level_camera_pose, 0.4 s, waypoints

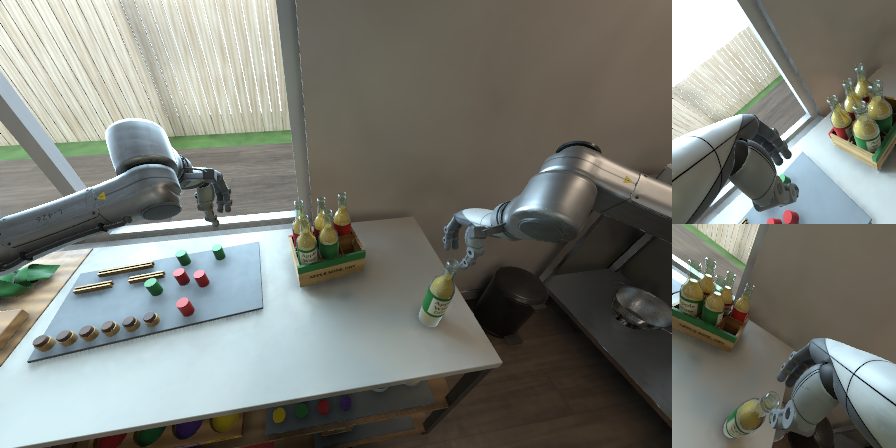R 268 417 388, 0 100 0, -7 0 100, 40, tips 14 23 134, 25 79 135, 7 80 135, -11 43 71. L -273 371 474, 1 100 1, 0 1 -100, 35, tips 14 -25 134, 26 -77 136, 7 -76 136, -11 -44 71. Base. Camera 1487, 0 65 76, 100 0 0
R567604347500600500493500600040t500500500i500500500m500500500r500500500 L432593368501600501500501400035t500500500i500500500m500500500r500500500 B500500500

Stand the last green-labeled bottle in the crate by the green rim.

R567604347500600500493500600043t500499500i500501500m500501500 L395590355500600500525500403036t500501500i500499500m500499500
